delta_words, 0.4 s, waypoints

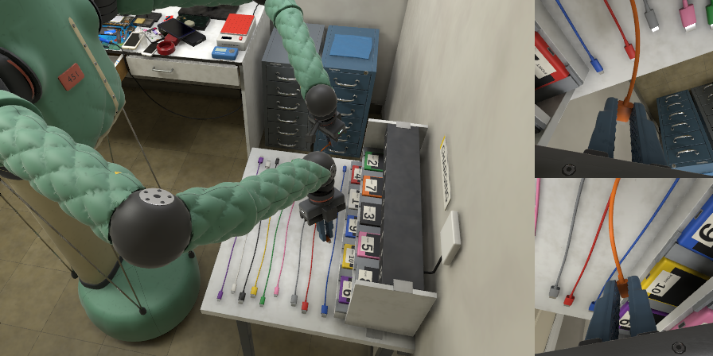R 128 973 632, 14 95 -27, 88 0 48, 11. L 175 962 974, 24 95 20, -64 0 76, 15. Base. Camera 1080, -2 76 65, 100 3 0

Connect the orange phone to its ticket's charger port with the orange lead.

R right 18 up 30 away 86 ccw 25 close 11 L left 7 up 38 away 39 cw 24 close 15 B500500500
